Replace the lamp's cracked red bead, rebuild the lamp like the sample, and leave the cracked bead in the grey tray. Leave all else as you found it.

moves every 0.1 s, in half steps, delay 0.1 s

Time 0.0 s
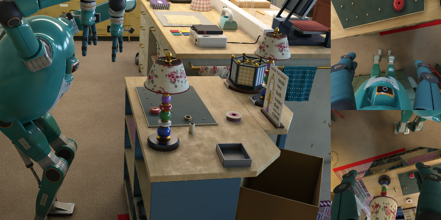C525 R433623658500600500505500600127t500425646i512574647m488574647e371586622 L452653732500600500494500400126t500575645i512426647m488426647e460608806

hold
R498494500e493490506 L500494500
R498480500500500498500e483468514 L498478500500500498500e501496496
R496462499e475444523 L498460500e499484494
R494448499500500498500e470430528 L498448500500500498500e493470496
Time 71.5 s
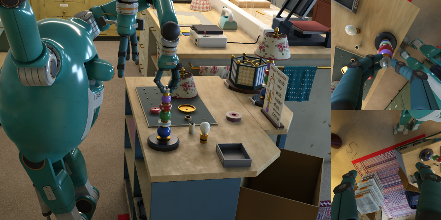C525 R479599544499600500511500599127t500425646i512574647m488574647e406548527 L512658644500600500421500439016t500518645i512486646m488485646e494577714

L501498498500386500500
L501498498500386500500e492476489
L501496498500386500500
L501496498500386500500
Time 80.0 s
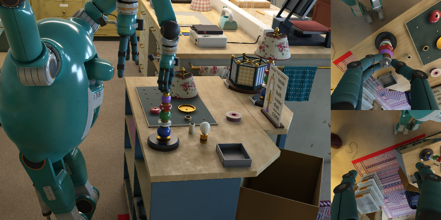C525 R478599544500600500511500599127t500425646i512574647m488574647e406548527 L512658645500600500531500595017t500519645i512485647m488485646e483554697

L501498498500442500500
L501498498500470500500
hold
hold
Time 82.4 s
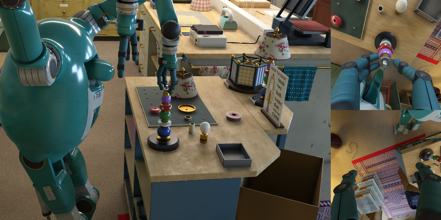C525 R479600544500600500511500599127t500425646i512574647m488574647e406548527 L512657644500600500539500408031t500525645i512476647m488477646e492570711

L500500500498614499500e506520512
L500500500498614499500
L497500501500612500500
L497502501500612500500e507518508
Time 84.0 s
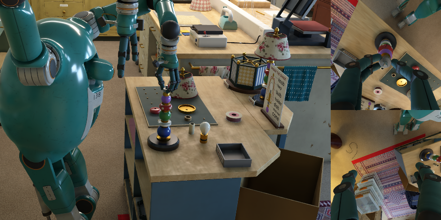C525 R478600544500600500511500599127t500425646i512574647m488574647e406548527 L511657645500600500429500570021t500521646i512483647m488482646e496584717

L500500500500464500500t500490497i500503498m500504498
L500500500500444500500t500484494i500507497m500508497e496488498
L500500500500418500500t500483493i500510496m500510496
L501500498500394500500t500483493i500512496m500511496
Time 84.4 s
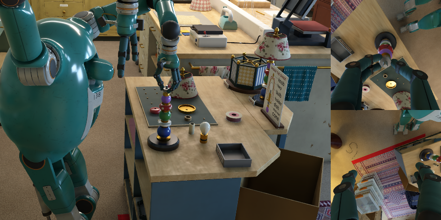C525 R478599544500600500511500599127t500425646i512574647m488574647e406548527 L511657645499600500410499543017t500518645i512484646m488484646e496583717

L501498498500384500500t500483493e494478493
L501498498500382500500i500512495m500511496
L501498498500384500500
L503498499500384500500t500485494i500510496m500509497e493478492
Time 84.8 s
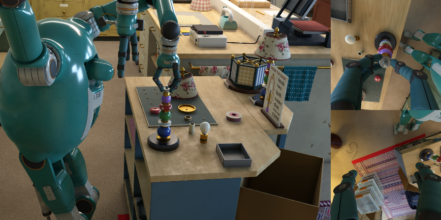C525 R478600544499600500511500599127t500425646i512574647m488574647e406548527 L511657644499600500408499460017t500518645i512484646m488484645e495580715

L503498499500382500500t500488496i500508498m500507498
L503498499500382500500t500487495i500508497m500508498
L503500499500382500500t500485494i500510496m500509497e492476489
L503500499500382500500t500487495i500509497m500509497
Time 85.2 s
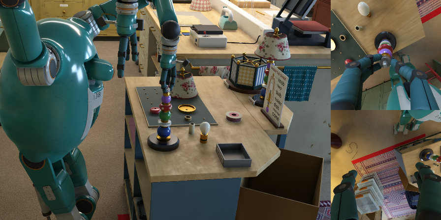C525 R478600544500600500511500599127t500425646i512574647m488574647e406548527 L511657644499600499471499404017t500518645i512484646m488484646e494576714

L502498501500382500500t500485494i500510496m500510496
L502500501500384500500t500484493i500512496m500511496e491476487
L500500500502384501500t500483492i500513495m500512495
L500498500502382501500t500483493m500512496
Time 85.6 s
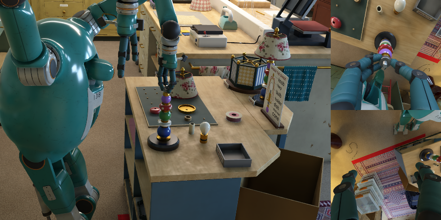C525 R479600544499600500511500599127t500425646i512574647m488574647e406548527 L512657644500600500555500416017t500517645i512484646m488484646e492570711

L500498500500382500500t500488496i500509497m500508498e487472485
L500498500500382500500t500489496
L500498500500382500500m500508497
L500500500500384500500e486472478
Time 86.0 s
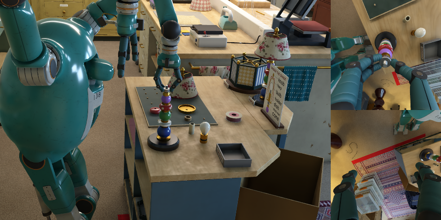C525 R478599544500600500511500599127t500425646i512574647m488574647e406548527 L512657645500600500600500500017t500518645i512484646m488484646e489564707

L498500499500384500500
L498498499500382500500
L498498499499382502500t500487495e481468471
L498500499499384502500t500485494i500511496m500509497
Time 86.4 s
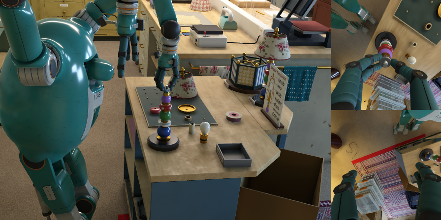C525 R479600544499600500511500599127t500425646i512574647m488574647e406548527 L512657645500600500572500569017t500518645i512484646m488484646e486559703

L499498497500384500500t500483493i500512496m500511496
L499498497500388500500i500512495
L499498497500412500500
L499498497500440500500t500482492
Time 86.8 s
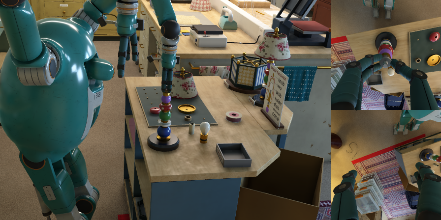C525 R479600544499600500511500599127t500425646i512574647m488574647e406548527 L512657645500600500497500600017t500518645i512484646m488484646e481552696

L499498497500470500500
hold
hold
Lt500487495i500509497m500508497
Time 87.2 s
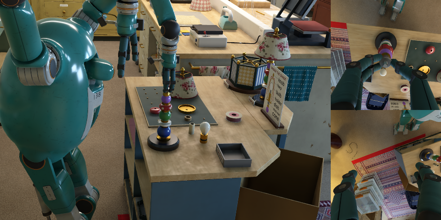C525 R479599544499600500511500599127t500425646i512574647m488574647e406548527 L512657645500600500477500597016t500518645i512485646m488484646e480550692

L499498497500504500500t500495498i500503499m500503499
L499498497500510500500t500501500i500499500m500499500
L501500498500522500500t500502500i500498500m500498500
L501500498500544500500t500502500i500497500m500496500
L500500500500566500500t500503500i500496500m500495500
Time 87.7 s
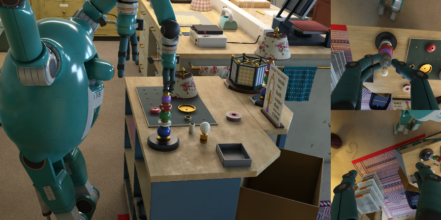C525 R479599544500600500511500599127t500425646i512574647m488574647e406548527 L512657645500600500485500599021t500520646i512483646m488483646e480550693

L502500501500590500500t500503499i500495500m500495500
L502500501500606500500t500503499i500496500
L502500501500612500500t500502500i500497500m500498501
L500500500500614500500
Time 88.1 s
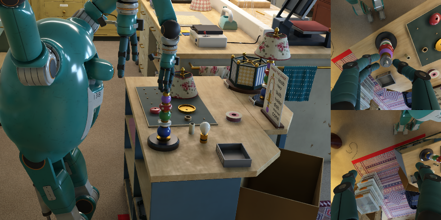C525 R479600544499600500511500599127t500425646i512574647m488574647e406548527 L512657645500600500546500589029t500524645i512478646m488478646e484555699

L501500498500614500500
L503502499500614500500
L502502501500614500500e513524519
L500500500498612499500
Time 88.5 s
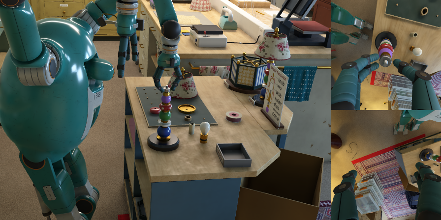C525 R478600544500600500511500599127t500425646i512574647m488574647e406548527 L512657644499600500597501524031t500525645i512477646m488477647e488562706

L498500499498612499500
L500500500500614500500
L500500500501614498500
L501500498501614498500e508520511
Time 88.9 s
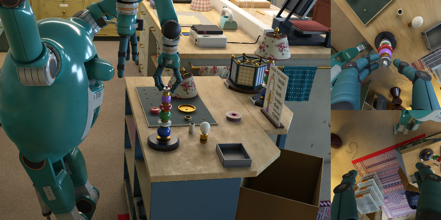C525 R478599544500600500511500599127t500425646i512574647m488574647e406548527 L512657644499600500582500443031t500525645i512477646m488477647e491568710

L498500499500614500500
L498500499500614500500
L499502502500614500500e508520511
L500500500500614500500
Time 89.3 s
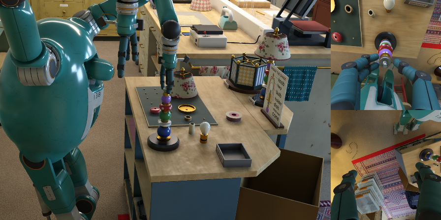C525 R478600544500600500511500599127t500425646i512574647m488574647e406548527 L512657644500600500500500400031t500525645i512477646m488477647e493574713

L498500499500614500500
L498498499500614500500e505516509
L499500502500614500500
L499500502500614500500
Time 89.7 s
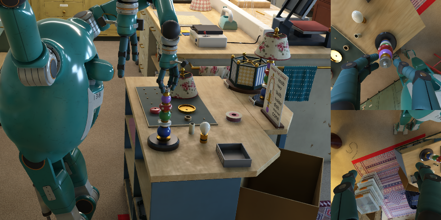C525 R479599544500600500511500599127t500425646i512574647m488574647e406548527 L512657644500600500432500426031t500525645i512477646m488477647e494577714

L499502502500614500500e503516508
L500500500500614500500
L500498500500614500500
L499504502500610500500t500496500i500504500m500505500e506518505
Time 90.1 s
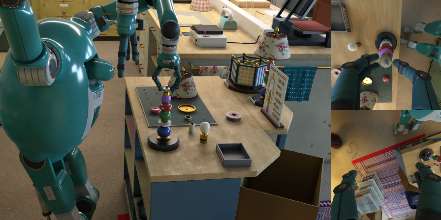C525 R478599544500600500511500599127t500425646i512574647m488574647e406548527 L512657644500600500401500513031t500525645i512477646m488477647e495582716

L502502501500594500500t500495500
L500498500500572500500t500495500i500504500m500506500
L500498500500540500500t500495500i500504500m500506500
Lt500501500i500504500m500506500
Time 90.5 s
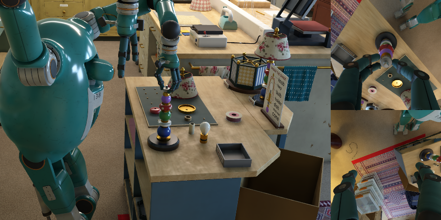C525 R479599544500600500511500599127t500425646i512574647m488574647e406548527 L512657645500600500427500569023t500521646i512481646m488482647e496585717

L500500500500494500500t500501500i500504500m500506500
L500500500500482500500i500505500m500500499
L500500500500464500500i500505500
L500500500500444500500t500493498i500504499m500507498e497490496
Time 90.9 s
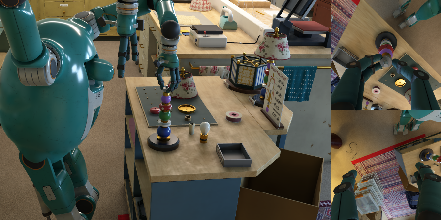C525 R479600544499600500511500599127t500425646i512574647m488574647e406548527 L512657645500600500425500566020t500522646i512484647m488485647e496585717

L500500500500416500500t500487495i500506497m500512496
L500500500500394500500t500486495i500507496m500513496e494480493
L500500500499386502500i500508497
L500500500500384500500i500508497e494478493
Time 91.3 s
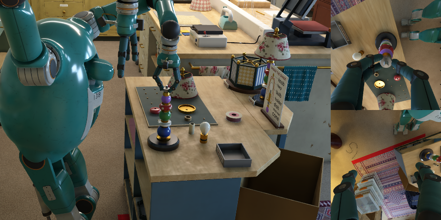C525 R479600544499600500511500599127t500425646i512574647m488574647e406548527 L512657645500600500401500513017t500520645i512486646m488486647e495582716

L499500497500382500500
L499498497500382500500
L501498498500382500500t500486495m500513496e493478492
L501500498500382500500t500485494i500510496m500514495
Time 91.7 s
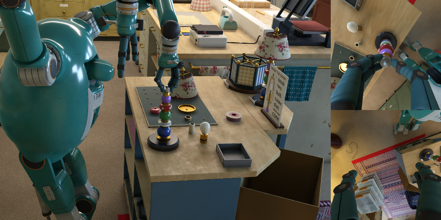C525 R479599544500600500511500599127t500425646i512574647m488574647e406548527 L512657645500600500434500425017t500520645i512486646m488486647e494577714

L502500496500382500500t500486495i500508497m500513495e492478489
L502500496500384500500
L502498496498382499500t500485494i500510496m500514494e490476489
L504500497498382499500t500484493i500512495m500516493
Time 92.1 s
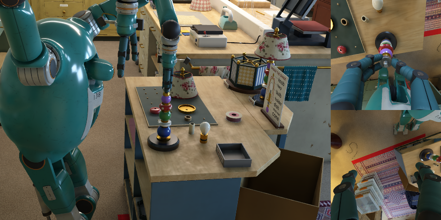C525 R478599544500600500511500599127t500425646i512574647m488574647e406548527 L512657645499600500515500401017t500519645i512485646m488485647e492572712

L504498497500384500500t500483493i500513495m500517493e491474487
L503498499500384500500
L503498499500382500500
L503498499500382500500e486472482
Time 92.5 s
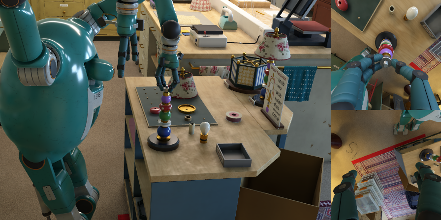C525 R478600544499600500511500599127t500425646i512574647m488574647e406548527 L512657645499600500579501439016t500519645i512486646m488486647e491568710

L503500499500382500500
L503498499501382498500
L503498499500382500500e484470477
L503498499500384500500
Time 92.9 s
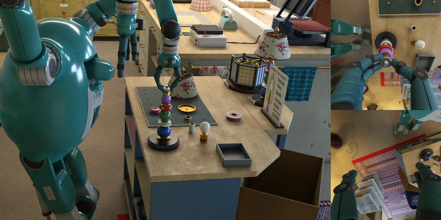C525 R478600544500600500511500599127t500425646i512574647m488574647e406548527 L512657645500600500594500533016t500519645i512486646m488486647e487561705

L502498501500384500500
L502498501500382500500
L500498500500382500500
L500498500502388501500e477466460
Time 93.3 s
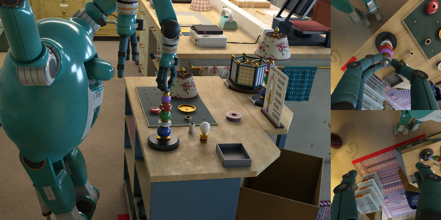C525 R478600544500600500511500599127t500425646i512574647m488574647e406548527 L512657645500600499545501589016t500519645i512485646m488486647e484556701

L500498500502412501500
L500498500500442500500
L500498500500470500500t500488496i500509497m500512496
Lt500487495m500513495
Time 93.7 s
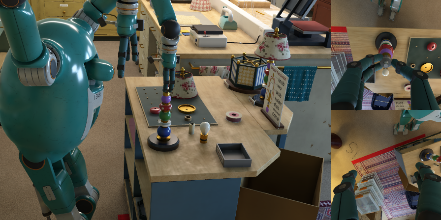C525 R478600544499600500511500599127t500425646i512574647m488574647e406548527 L512657645500600500481500598016t500519645i512486646m488486647e480551694

Lt500488496i500508497m500512496
hold
Lt500491497i500507498m500509497
Lt500497499i500502499m500503499
L500500500500504500500t500501500i500499500m500499500
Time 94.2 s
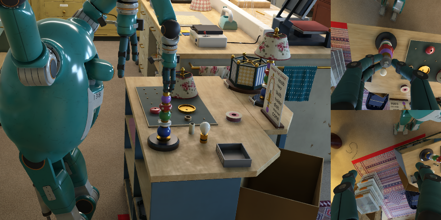C525 R479600544500600500511500599127t500425646i512574647m488574647e406548527 L512657645500600500477500597018t500520646i512485646m488485647e480550693

L500500500500510500500t500502500i500498500m500498500
L500500500500518500500t500503500i500497500m500497500
L500500500500540500500t500504500i500496500m500496500
L500500500500566500500t500504500i500494500m500492500
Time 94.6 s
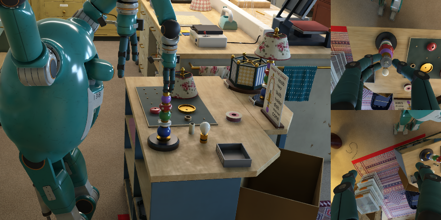C525 R479600544500600500511500599127t500425646i512574647m488574647e406548527 L512657645500600500494500600024t500523646i512482647m488482647e481552695

L499502502500590500500t500501500m500494500
L502500501500608500500i500496500
L502500501500616500500m500499499
L502500501498616499500
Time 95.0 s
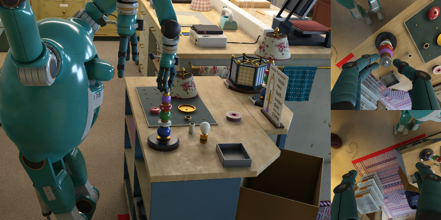C525 R479600544500600500511500599127t500425646i512574647m488574647e406548527 L512657645500600500564500576031t500525646i512477647m488477647e485558702

L500500500498616499500
L501500498500618500500
L501500498500618500500e513524515
L501500498500618500500
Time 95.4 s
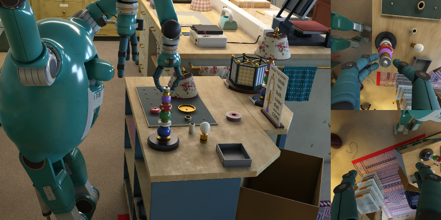C525 R478600544500600500511500599127t500425646i512574647m488574647e406548527 L512657645499600500599501510031t500525646i512476647m488477646e488563707

L501500498499616497500
L498502499500616500500
L498500499500618500500
L500500500500618500500e507520512
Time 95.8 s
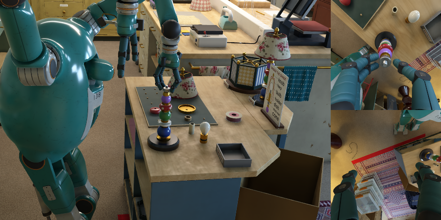C525 R479600544500600500511500599127t500425646i512574647m488574647e406548527 L512657644499600500572500430031t500525646i512476647m488477646e491569710

L500500500500618500500
L498500499498618499500
L498502499498616499500e508522511
L499500502500616500500
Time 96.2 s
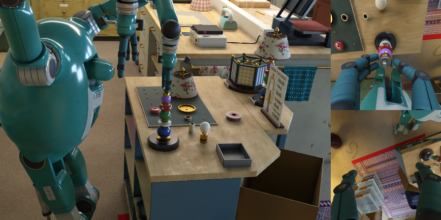C525 R478600544500600500511500599127t500425646i512574647m488574647e406548527 L512657644500600499492499400031t500525646i512476647m488477646e493574713

L499500502500618500500
L499500502500618500500e506518507
L498500499500618500500
L498500499500618500500
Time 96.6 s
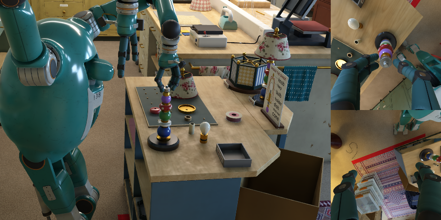C525 R478599544500600500511500599127t500425646i512574647m488574647e406548527 L512657645499600500418499442031t500525646i512476647m488477646e494578715

L500502500500618500500e506516507
L501500503498614499500t500495500i500504500m500503500
L499500502500596500500i500505500m500504500
L500500500500572500500t500494500i500505500m500504500
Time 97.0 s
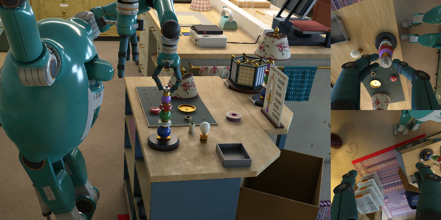C525 R479600544499600500511500599127t500425646i512574647m488574647e406548527 L512657645500600499403500523027t500522646i512478647m488478646e496582717

L501500498500540500500t500494500i500505500m500504500
Lt500499499i500505500m500504500
L502500501500494500500t500500499i500505500m500504500
L502500501500482500500t500496499i500501500m500499500
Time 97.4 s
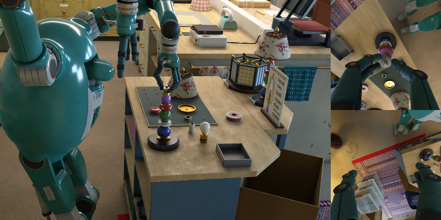C525 R478600544500600500511500599127t500425646i512574647m488574647e406548527 L511657645500600500411500546021t500521646i512483647m488482647e496584717

L500500500500464500500t500488497i500504498m500504499e495488496
L500500500500444500500t500482494i500509496m500509497
L501500498500418500500t500479491i500514494m500513495
L503500499500396500500e496484494
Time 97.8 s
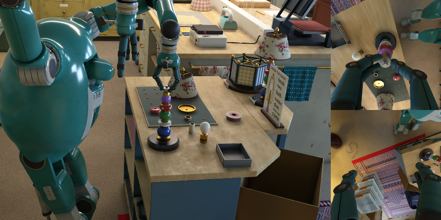C525 R478599544500600500511500599127t500425646i512574647m488574647e406548527 L511657645499600500400499506017t500518646i512484646m488483646e495582716

L503498499500388500500i500514495m500513495
L503498499500386500500t500481492
L503498499500386500500e493478492
L503498499500386500500
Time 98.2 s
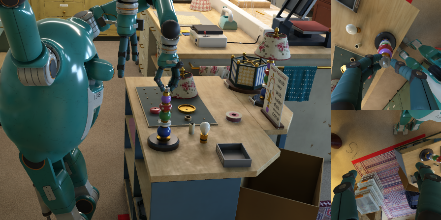C525 R478600544500600500511500599127t500425646i512574647m488574647e406548527 L511657644499600500422499437017t500517646i512484646m488484646e495579715

L503498499500386500500
L502500501500384500500e493476488
L502498501500384500500
L502498501500386500500
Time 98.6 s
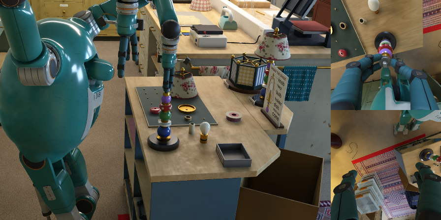C525 R479600544499600500511500599127t500425646i512574647m488574647e406548527 L512657644500600499497499400017t500517645i512484646m488484646e493574713

L502498501500386500500e491478487
L502498501500386500500
L502498501500386500500
L500500500499386502500e490474484
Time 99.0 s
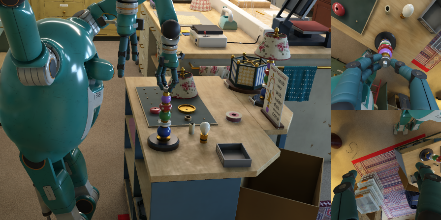C525 R478599544500600500511500599127t500425646i512574647m488574647e406548527 L512657644500600500580500440017t500517645i512484647m488484646e491569711

L500498500499386502500
L500498500502386501500
L500498500502386501500
L500500500500390500500e485472480
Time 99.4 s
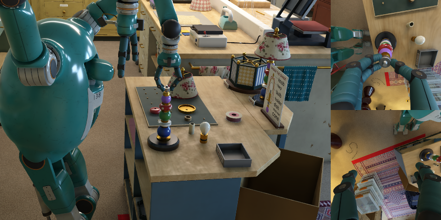C525 R479599544500600500511500599127t500425646i512574647m488574647e406548527 L512656645500600500600500510017t500517645i512484647m488484646e489564708

L500500500500414500500
L498500499500442500500
L500500500500470500500
hold
